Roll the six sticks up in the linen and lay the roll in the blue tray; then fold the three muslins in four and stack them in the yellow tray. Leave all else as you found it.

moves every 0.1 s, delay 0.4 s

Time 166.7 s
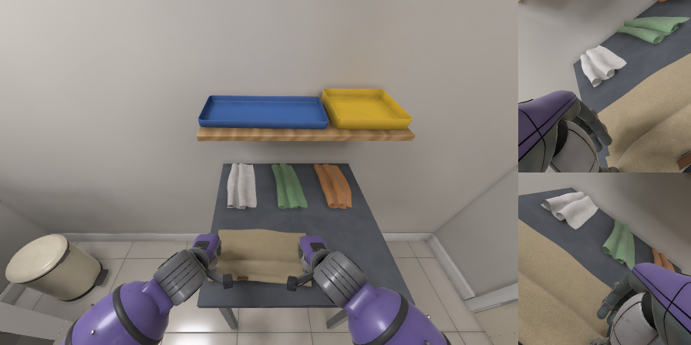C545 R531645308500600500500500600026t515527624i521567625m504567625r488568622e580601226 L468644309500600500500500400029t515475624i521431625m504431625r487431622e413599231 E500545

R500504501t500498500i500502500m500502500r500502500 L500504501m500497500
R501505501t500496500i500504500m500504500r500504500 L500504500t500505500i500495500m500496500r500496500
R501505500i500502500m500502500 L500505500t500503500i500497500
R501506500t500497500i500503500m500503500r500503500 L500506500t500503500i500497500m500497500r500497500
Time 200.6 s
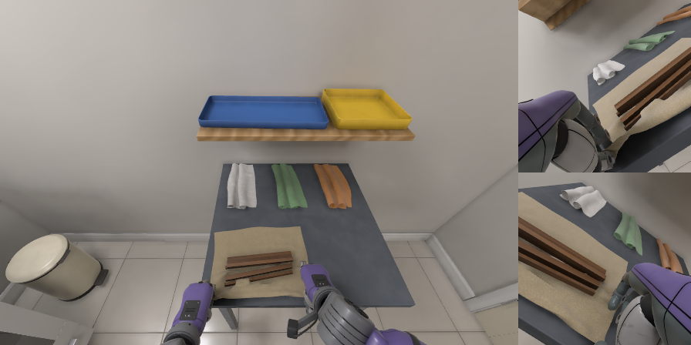C545 R530650291500600500500500600026t516518606i517575608m506543574r490540566e588597217 L467651286500597526500526403000t516456622i521443625m504445624r487448622e411592201 E500545

R500508503
R500507501
R500506500
R500505500
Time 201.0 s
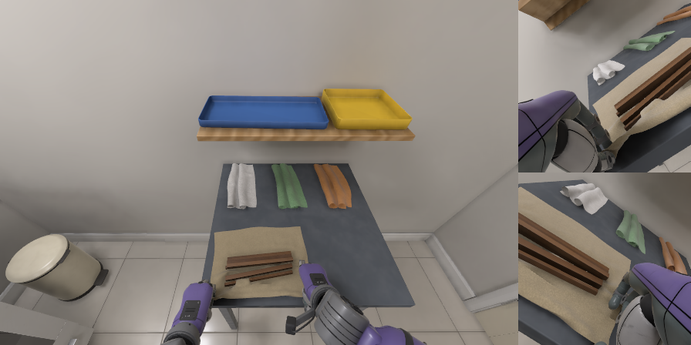C545 R530653293500600499500501600028t516518606i516577608m506543574r490540566e586598218 L467651286500597526500526403000t516456622i521443625m504445624r487448622e411592201 E500545

R500504500
hold
hold
hold
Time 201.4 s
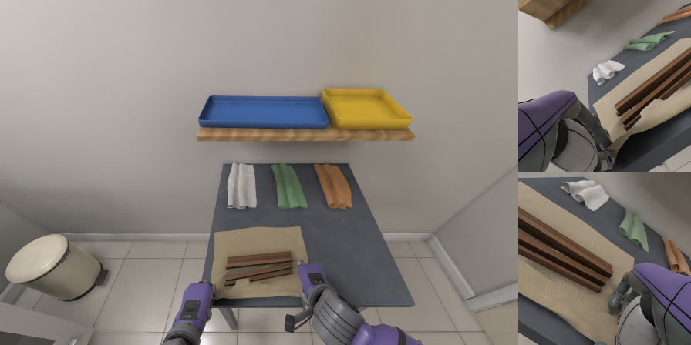C545 R530657294500600500500500600028t516517606i516577608m506543574r490540566e585598218 L467651286500597526500526403000t516456622i521443625m504445624r487448622e411592201 E500545

R500500501t500501500i500499500
Rt500504500i500496499m500500498r500500499
R500500502i500496500m500501500r500499500
R500500502i500498500
R500500503t501505499i501496499m500500498r500500498
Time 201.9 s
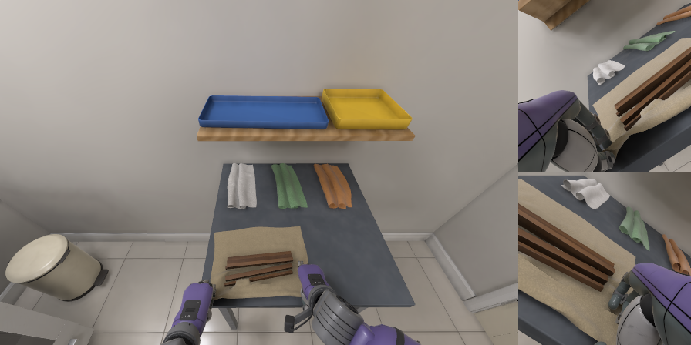C545 R530658294500600500500500600028t516517606i516577608m506543574r490540566e585598218 L467651286500597526500526403000t516456622i521443625m504445624r487448622e411592201 E500545

Rt501507498i501493498m500500497r500500497
R500500502m500500497r500500497e502500504
R500500502t501506499i501494499m500500497r500500497
R500500503m500500497r500500497
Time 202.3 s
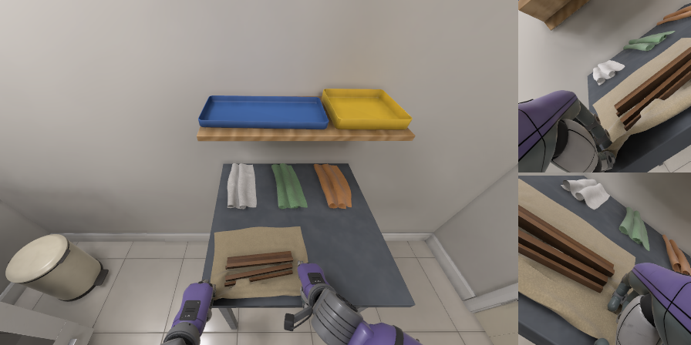C545 R530658295500600500500500600022t516521606i517573607m506544574r490540566e585598219 L467651286500597526500526403000t516456622i521443625m504445624r487448622e411592201 E500545

R500500503t501504500i501496500m500500497r500500497
Rt500504499i500496499m500500497r500501497
R500500502t500505499i500496499m500500497r500501497
R500500502t500505499i500496499m500500497
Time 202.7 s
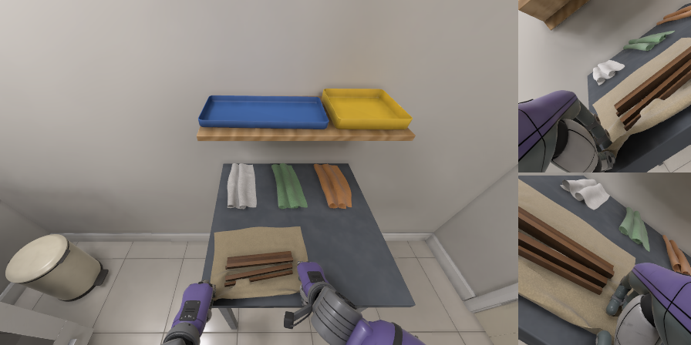C545 R530658296500600499500501600010t517529605i518565605m506544569r490540562e585598220 L467651286500597526500526403000t516456622i521443625m504445624r487448622e411592201 E500545

R500500502i501496500m500500497r500501498
R500500502t500503499i500496500m500501498
R500500503t500503499i500497500r500501499
Rt500504500i500497500m500501499r500502499
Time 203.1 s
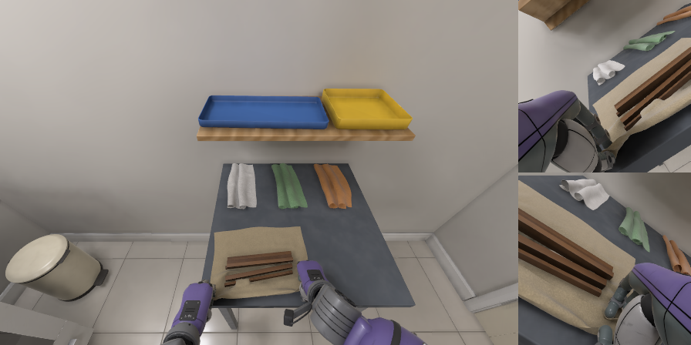C545 R530658297500600499500501600002t518535604i519560605m506544566r490541558e585599221 L467651286500597526500526403000t516456622i521443625m504445624r487448622e411592201 E500545

R500500502t501504500i501497500
R500500502i501497500
R500500502t500503499i500496499
Rt500504499
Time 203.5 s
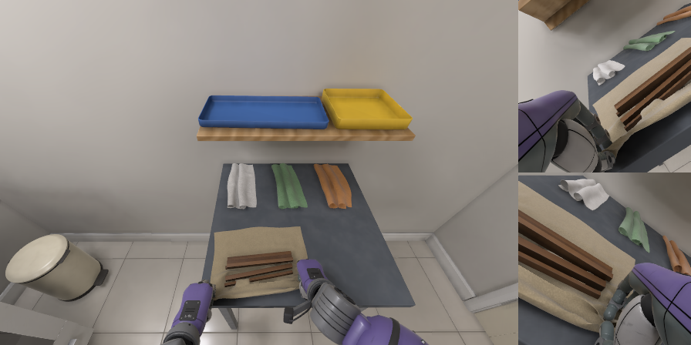C545 R530658298500600500500500600000t518539603i519556605m506545563r490542556e585599221 L467651286500597526500526403000t516456622i521443625m504445624r487448622e411592201 E500545

Ri500496499
R500500500
Rt501505498i501496499
Ri501496499
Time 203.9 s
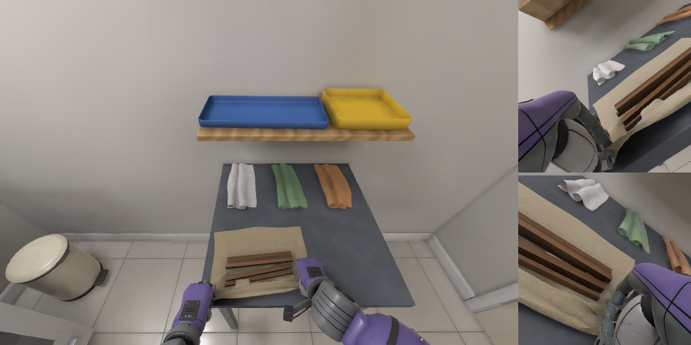C545 R530658298500600500500500600000t518541604i519553605m506545562r490543555e584599222 L467651286500597526500526403000t516456622i521443625m504445624r487448622e411592201 E500545

hold
Ri500495498
Rt500506497
Ri501495498
hold
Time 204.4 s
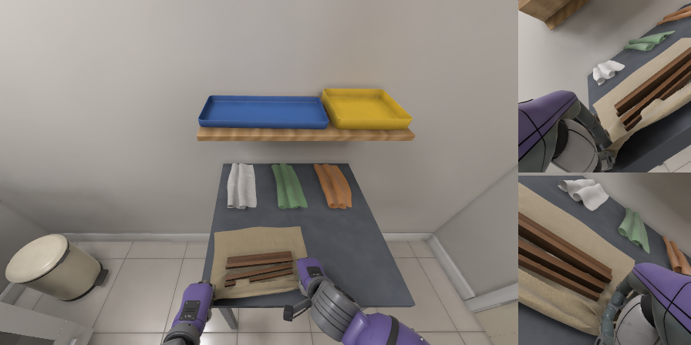C545 R530658298500600500500500600000t518542605i520552606m506545562r490543555e584599222 L467651286500597526500526403000t516456622i521443625m504445624r487448622e411592201 E500545

R500499500
R501497499
R501495499
R501494498
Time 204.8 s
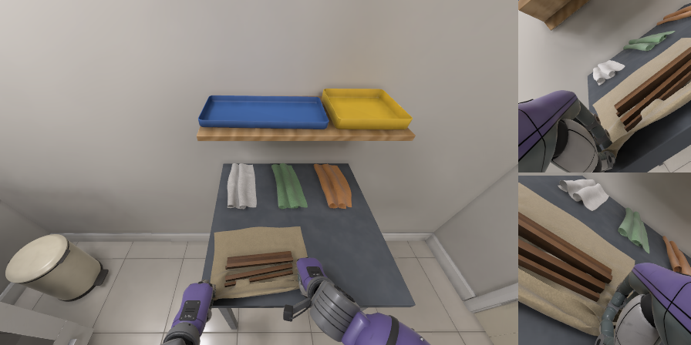C545 R530658298500600500500500600000t518542605i519552606m506545562r490543555e584599222 L467651286500597526500526403000t516456622i521443625m504445624r487448622e411592201 E500545

R501493498
R501493499
R500494499i500494497
R500496499
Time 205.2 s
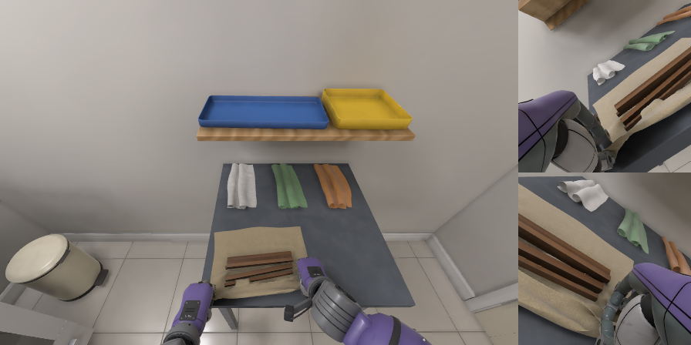C545 R530657298500600500500500600000t518542605i520552606m506545562r490543555e585599222 L467651286500597526500526403000t516456622i521443625m504445624r487448622e411592201 E500545

hold
Rt501507496
hold
hold
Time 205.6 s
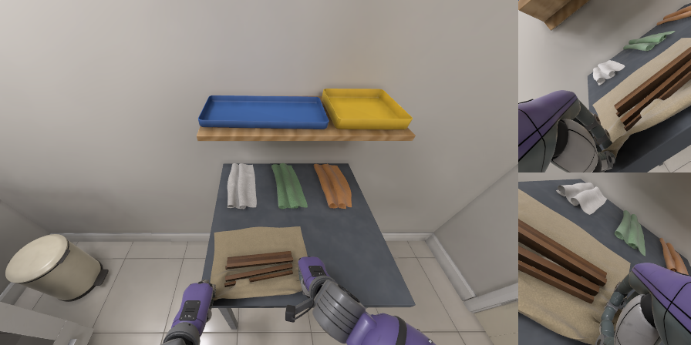C545 R530654298500600500500500600000t517542605i519552606m506545562r490543555e586598221 L467651286500597526500526403000t516456622i521443625m504445624r487448622e411592201 E500545

R502497500t501506497i501495498m500500501r500499501
R503493499t501502499i500499499m500498504r500498504
R505489499t500495501i499506501m500499506r500497509
R506487498t500496501i499504501m500499506r500499507
R506486498t500491501i499508501m500500504r500499506
R506486498t500497500i500502500
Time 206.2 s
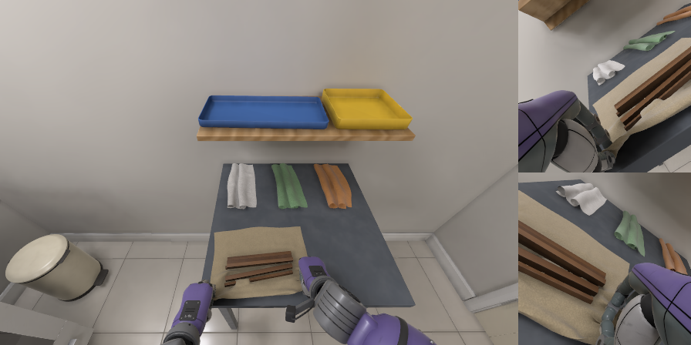C545 R530653297500600500500500600000t517542606i519552607m506545562r490543556e586598221 L467651286500597526500526403000t516456622i521443625m504445624r487448622e411592201 E500545

R505488498t500493500i499506500m500500502
R504491499t500495500i499505500m500500502
R502495500m500500502
Rm500500502
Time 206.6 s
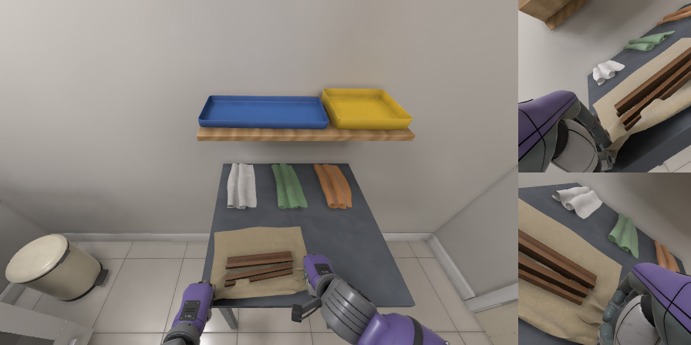C545 R533648297500600500500500600000t517537606i518558608m506543569r490541564e589596221 L467651286500597526500526403000t516456622i521443625m504445624r487448622e411592201 E500545

Rm500500502
Rm500500502
hold
Rt501497504i499504506m500500504r500500501
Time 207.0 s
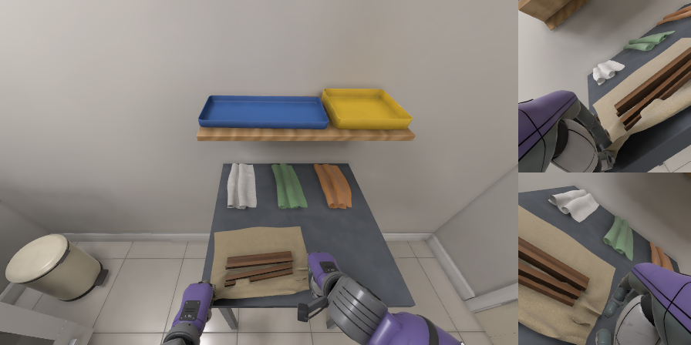C545 R534644296500600500500500600008t517530606i518564608m506543571r490540566e591595221 L467651286500597526500526403000t516456622i521443625m504445624r487448622e411592201 E500545

Rt501486514i498516515m499503520r500498513
Rt502472517i500530516m497523542r498510539
Rt499469512i502534508m498555544r497547553
Rt499475503i505521501m499552528r496564538
Rt497486499m500536508r499546515
Rt497492499i503502500m500516500r501521500
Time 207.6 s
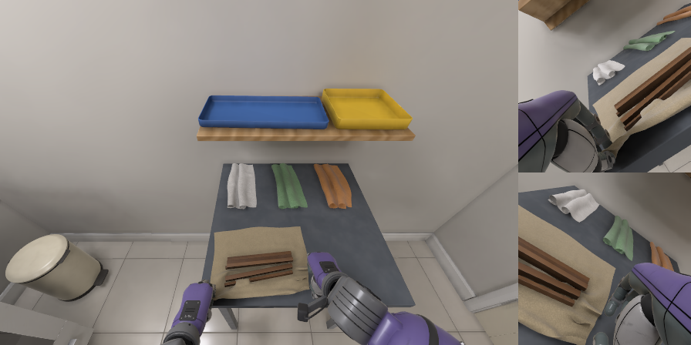C545 R534644296500600500500500600017t518525613i516572617m506543581r490539570e591595221 L467651286500597526500526403000t516456622i521443625m504445624r487448622e411592201 E500545

Rm500508499r501511498
hold
Rt500501500i500499500m500501500r500503499
R499501500t500505502i500497501m500498500
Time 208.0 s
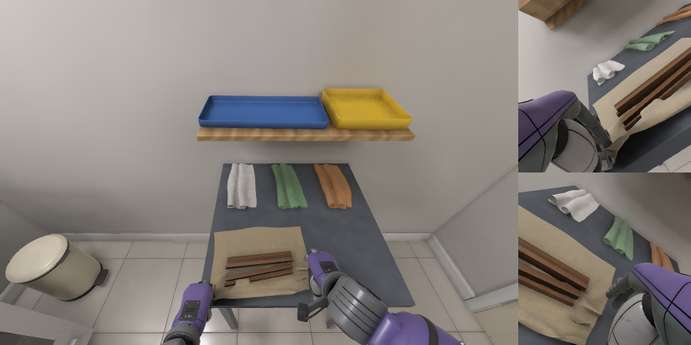C545 R534644296500600499500501600095t517491624i520605624m504598626r486596623e591595221 L467651286500597526500526403000t516456622i521443625m504445624r487448622e411592201 E500545

Rt500502501m500497500r500498500
R499502500t500505501i500502499m501500500r500497500
R498503500t500509502i500499500m500500501r500495500
R498504500t500503500m500495500
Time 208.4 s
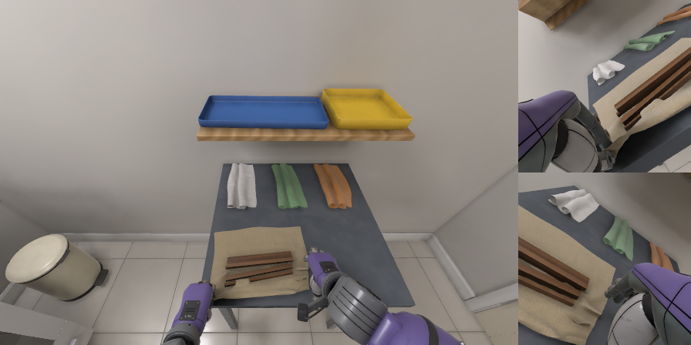C545 R534644296500600500500500600096t515488623i521603625m504606625r487606622e591595221 L467651286500597526500526403000t516456622i521443625m504445624r487448622e411592201 E500545

R498503501t500503500i500501499m500492500r500495500
R498503501t500501499m500497499r500495500e500500502
R498503500t500503499i500500498m500496499r500495500e500500502
R498503500t500503500i500497498m500495500r500495500
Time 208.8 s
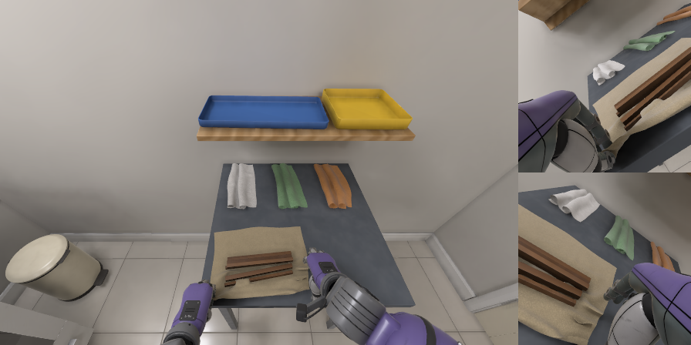C545 R534644296500600499500500600094t515493624i521600626m504605625r487603622e590595221 L467651286500597526500526403000t516456622i521443625m504445624r487448622e411592201 E500545

R498504500t500505500i500495498m500494500r500495500
R497503500501500500500t500506500i500499499m500494500r500495500
R497503500i500495500m500495500r500495500
R498503500t500505500i500494500m500495500r500495500
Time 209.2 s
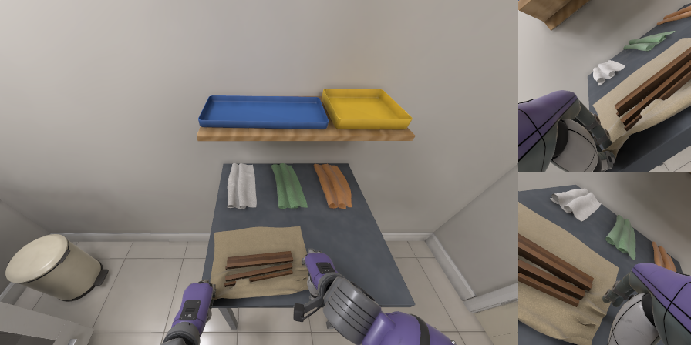C545 R533646297500600500500500600084t515499624i521596627m504598625r487596622e590596222 L467651286500597526500526403000t516456622i521443625m504445624r487448622e411592201 E500545

R499503501t500505500m500495500r500495500
R498503501t500505500i500495500m500495500r500495500
R498504500t500504500i500495500m500495500r500495500
R498504500t500504500i500495500m500495500r500496500
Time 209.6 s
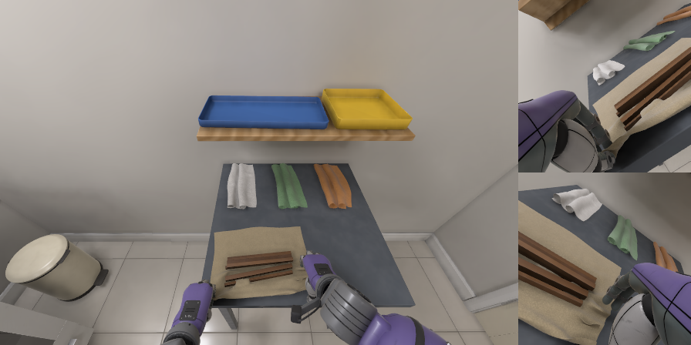C545 R532647296500600500500500600071t515505624i521591625m504591625r488589622e589596221 L467651286500597526500526403000t516456622i521443625m504445624r487448622e411592201 E500545

R499504500t500504500i500496500m500495500r500497500
R499505500m500499500
R499506500t500508500i500495500m500498500r500498500
R500507500t499500500i500499500m500499500r500499500
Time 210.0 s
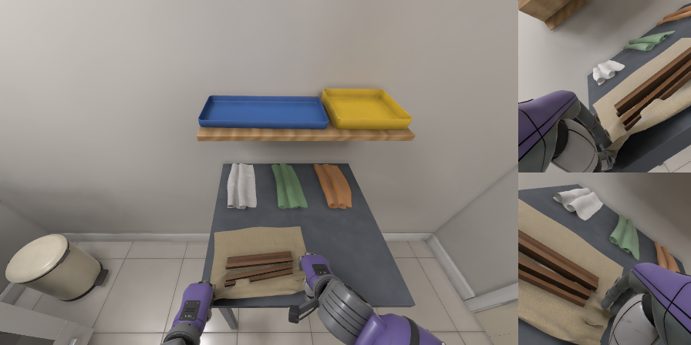C545 R531649297500600500500500600060t515510624i521584625m504585625r488584622e588597221 L467651286500597526500526403000t516456622i521443625m504445624r487448622e411592201 E500545

R500506500t500504500i500497500m500497500r500499500
R500505500t500498500i500501500m500499500
R499503500
R500502500
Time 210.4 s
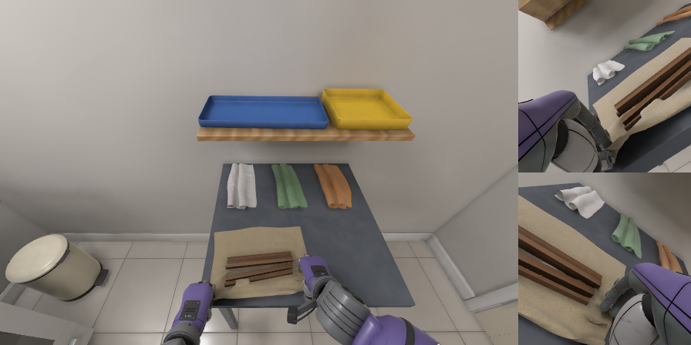C545 R531651297500600500500500600051t515514624i521579625m504581625r488580622e587597221 L467651286500597526500526403000t516456622i521443625m504445624r487448622e411592201 E500545

hold
hold
Rt500501500
Rt500502500i500499500r500495500
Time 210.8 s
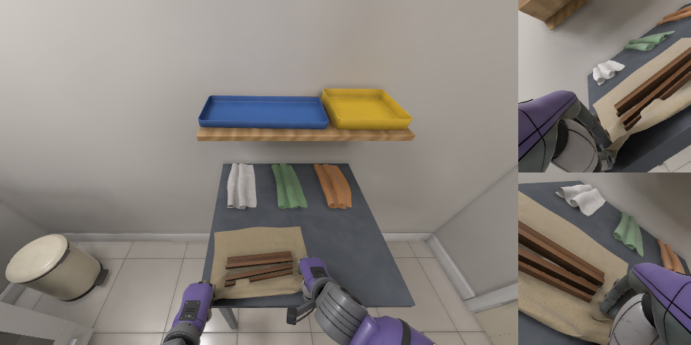C545 R531653297500600500500500600047t515516624i521578625m504579625r488579622e586598221 L467651286500597526500526403000t516456622i521443625m504445624r487448622e411592201 E500545

Rt500507499i500496500m500498500r500494500
Rt500501500i500499500m499500500r500497500
Rt500506500i500497500m500498500r500497500
Rt500500501m500498500r499500500
Rt500501500m500499500r500497500
Rt500507499i500495500m500497500r500496500
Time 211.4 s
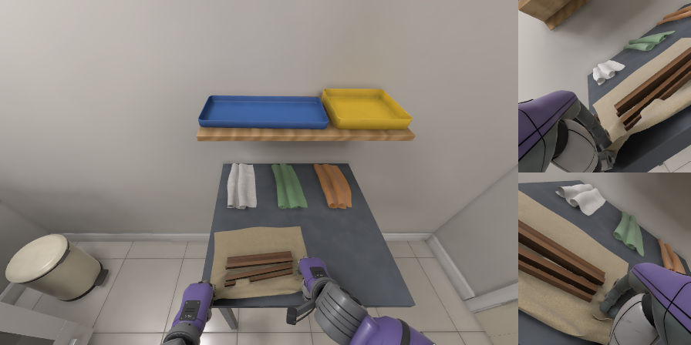C545 R531653297500600500500500600046t515517624i521578625m504579625r488576622e586598221 L467651286500597526500526403000t516456622i521443625m504445624r487448622e411592201 E500545

Rt500501500i501500500m500500501r500499500
Rt499500500i500498500m500495500
R500500501t500502500i500498500m500499500r500497500
Rt501509498i500494499m500498499
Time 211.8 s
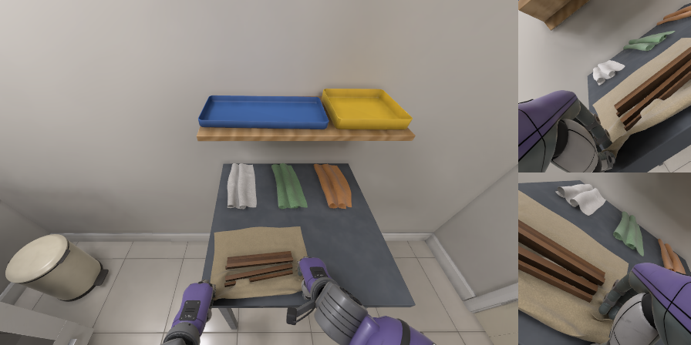C545 R531653297500600500500500600039t515521625i521574625m504576625r487573622e586598221 L467651286500597526500526403000t516456622i521443625m504445624r487448622e411592201 E500545

Rt501512498i500493499m500498499
Rt500507499i500496500r500498500
Rt500507498i500495499m500496499r500498500
Rt500504499r500497500
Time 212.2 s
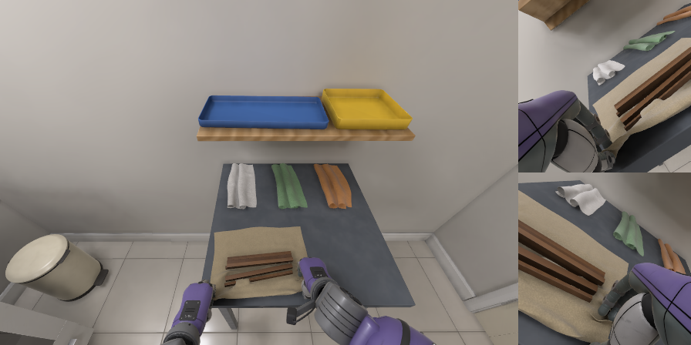C545 R531653297500600500500500600035t515523624i521572625m504573625r487572622e586598221 L467651286500597526500526403000t516456622i521443625m504445624r487448622e411592201 E500545

Rt500506499i500495499m500496500r500497500
Rt500505499
R500500501t500504499i500497500m500497500r500498500
Rt500504499i500497500m500497500r500497500
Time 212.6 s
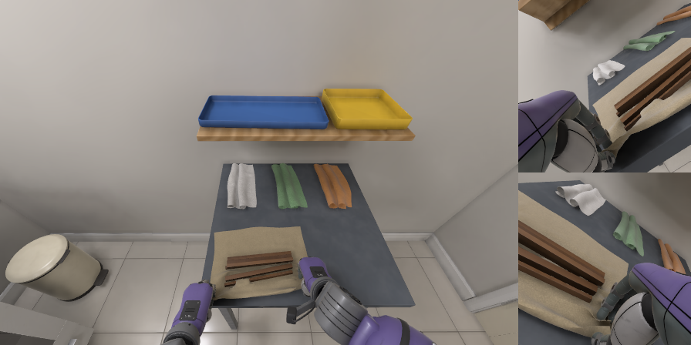C545 R531653297500600500500500600018t516534622i521564625m504571624r487567622e586598221 L467651286500597526500526403000t516456622i521443625m504445624r487448622e411592201 E500545

hold
Rt500503500i500497500m500498500r500498500
Rt501503500i500497499m500498500r500498500
R500500501i500497499m500497500r500498500
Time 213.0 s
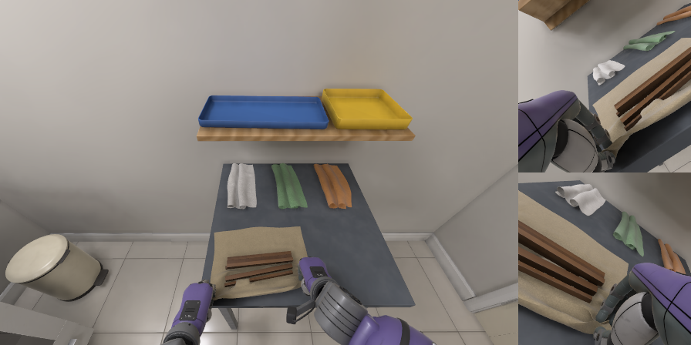C545 R531653297500600500500500600008t516540621i521560624m504566624r487564622e586598221 L467651286500597526500526403000t516456622i521443625m504445624r487448622e411592201 E500545

Rt501504499i500496499r500497500
Rm500498500
Rm500498500r500498500
Rt500505499i499495499
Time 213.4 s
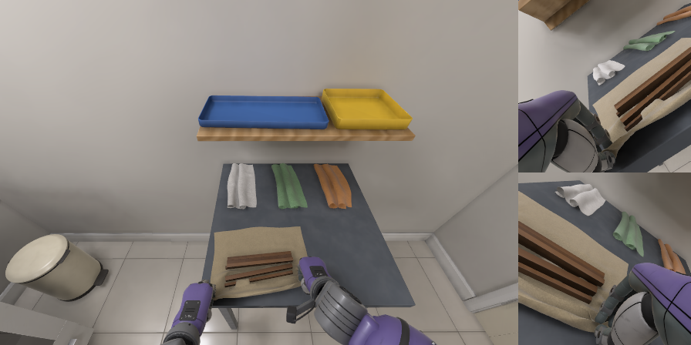C545 R531653297500600500500500600003t516543621i521557624m504563624r487561622e586598221 L467651286500597526500526403000t516456622i521443625m504445624r487448622e411592201 E500545

Rr500499500
Ri499494498m500498499r500498500
Rt501506498
Ri500493498r500498500
Rm500498500
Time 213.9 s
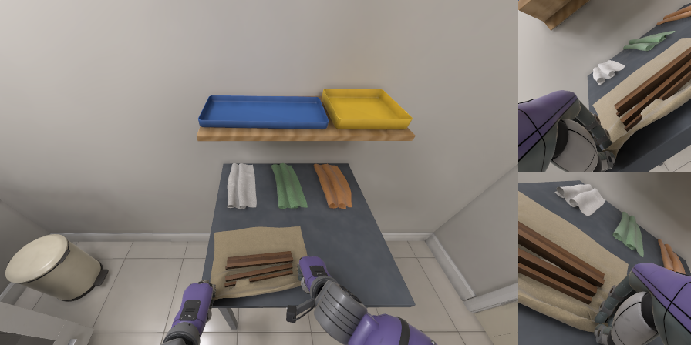C545 R531653298500600500500500600000t516543621i521557624m504560624r487557622e586598221 L467651286500597526500526403000t516456622i521443625m504445624r487448622e411592201 E500545

hold
Rt501507498
Rr500499500
Rt501508497i499493497
Ri499492497m500498499
R500499500
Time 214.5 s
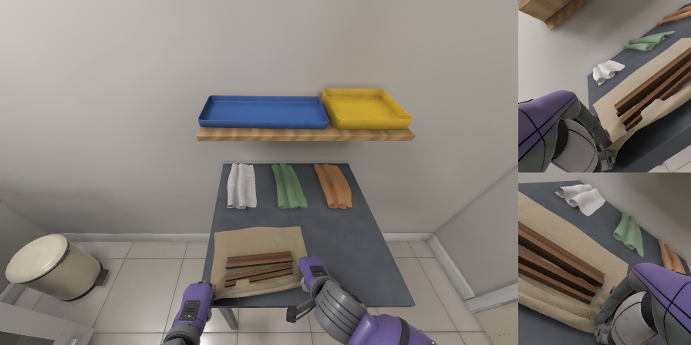C545 R531653298500600500500500600000t516543622i521557625m504558624r487555622e586598221 L467651286500597526500526403000t516456622i521443625m504445624r487448622e411592201 E500545

R500497500
R500495500
R501493499
R501492499
R500493499
